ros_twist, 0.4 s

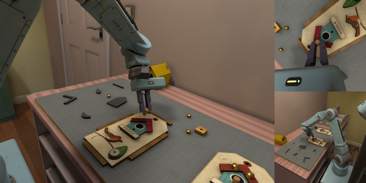R 477 -153 78, -22 -49 -84, -92 40 0, 10. Base. Camera 132 -457 332, 65 64 -40, 72 -69 7

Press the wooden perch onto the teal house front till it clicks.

twist: {linear: {x: -0.053, y: -0.001, z: 0.003}, angular: {x: -0.48, y: 0.26, z: -0.42}}
gripper: {position: 0.000}
cmd_vel: {linear: {x: 0.000, y: 0.000}, angular: {z: 0.000}}
